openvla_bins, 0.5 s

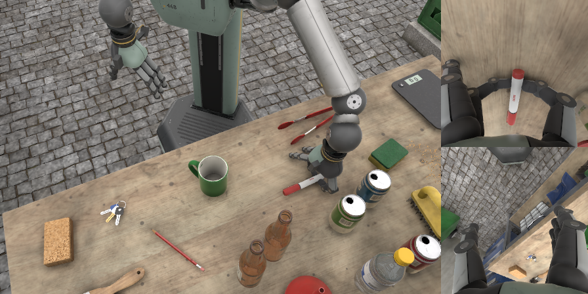R -238 -184 992, 0 55 83, 94 29 -19, 126, tips 0 -75 145, 23 74 147, 0 74 147, -23 74 147. L 273 90 999, -3 50 87, 45 78 -43, 12, tips 0 19 126, 23 -93 137, 0 -10 129, -23 -93 137. Camera 880, 0 -55 -83

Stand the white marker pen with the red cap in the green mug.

128 128 128 128 128 128 255 128 128 128 128 128 128 128 128 128 128 128 128 128 122 119 129 129 128 0 128 128 128 128 131 129 128 128 128 128 131 129
